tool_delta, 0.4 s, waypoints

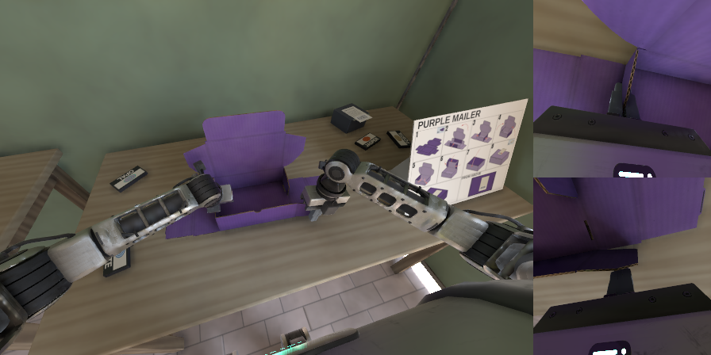R 139 513 298, -13 99 -3, 97 14 20, 0. L -162 531 371, -9 87 49, 98 0 19, 2. Base. Head -15 49. Camera 1329, 0 75 66, 100 0 0

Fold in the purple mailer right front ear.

R558501500500500500500 L495500505500501500498 B500500500
